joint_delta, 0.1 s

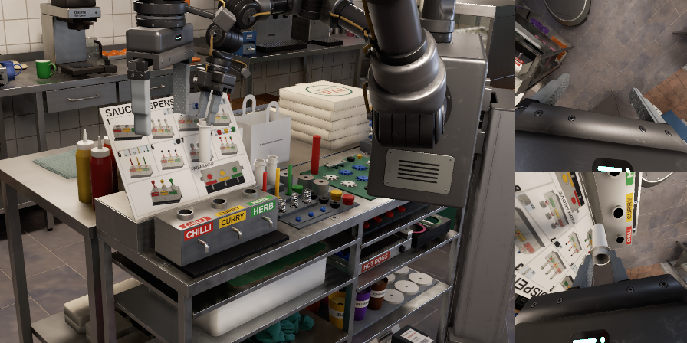R joints 114 30 -111 94 -62 19 96, 596 -185 327, 14 25 -96, -87 49 0, 30. L joints -6 142 9 102 -75 50 117, 386 501 523, 0 0 -100, 0 100 0, 110. Torso joints 919. Base. Camera 23 1252 746, 27 -90 -34, -95 -30 3

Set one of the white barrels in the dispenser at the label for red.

R455410496440536474533494 L501500499500500501499500 B500500500
